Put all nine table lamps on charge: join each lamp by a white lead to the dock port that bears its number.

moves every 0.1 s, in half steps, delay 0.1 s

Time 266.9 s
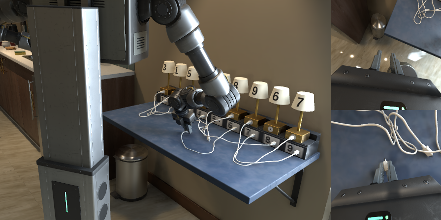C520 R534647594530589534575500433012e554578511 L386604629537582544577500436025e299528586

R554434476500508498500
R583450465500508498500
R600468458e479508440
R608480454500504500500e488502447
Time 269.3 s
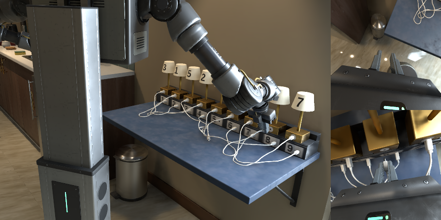C520 R618632564535589530565500424012e565568485 L386604629537582544577500436025e299528586

R496502498522500474500
R496498496522500474500
R498498498516500481500
hold
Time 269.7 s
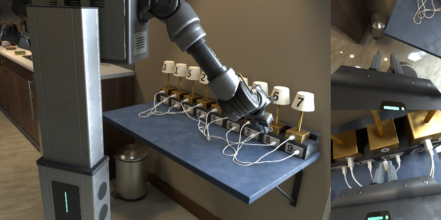C520 R617632564549576542565500424012e558570474 L386604629537582544577500436025e299528586

hold
R500500500
hold
hold
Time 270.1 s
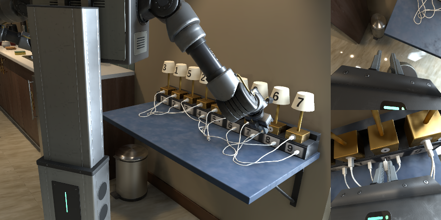C520 R618632564550576542565500424012e558570474 L386604629537582544577500436025e299528586

R510498503
R519498508
R523498512
R519500512
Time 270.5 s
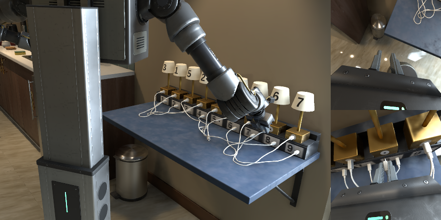C520 R620632565550576542565500424012e559570475 L386604629537582544577500436025e299528586

R517500513
R515500513
R515500513
R517500515
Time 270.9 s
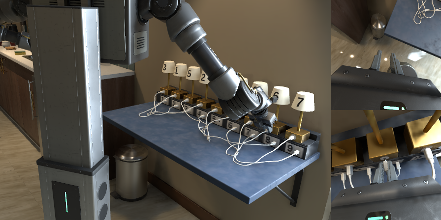C520 R623632567550576542564500423012e560570478 L386604629537582544577500436025e299528586

hold
hold
R509502509
hold
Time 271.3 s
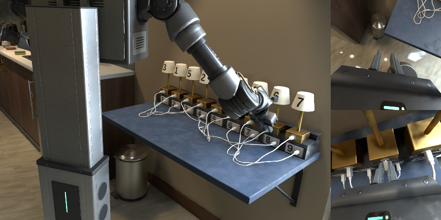C520 R624632567550576542565500424012e561570480 L386604629537582544577500436025e299528586

hold
hold
R506502506
R507502507
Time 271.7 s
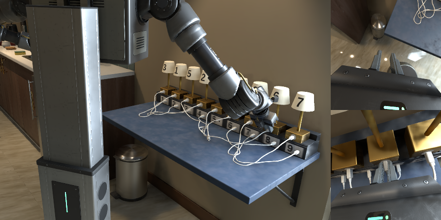C520 R625632568550576542564500424012e561570481 L386604629537582544577500436025e299528586

hold
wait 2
R502502502
R496500496
hold
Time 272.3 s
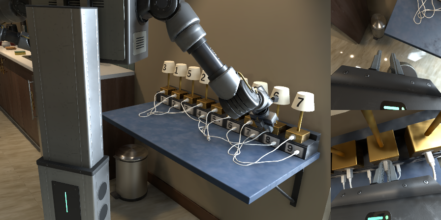C520 R625632568550576542565500424012e561570481 L386604629537582544577500436025e299528586

hold
R494500498
hold
hold
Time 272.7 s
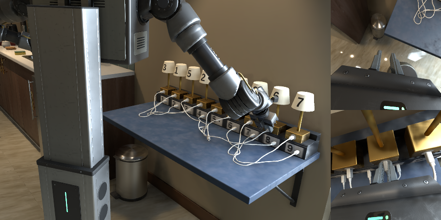C520 R624632568550575542565500424012e561570480 L386604629537582544577500436025e299528586

hold
R498500498
R498500498500500500513
hold
hold
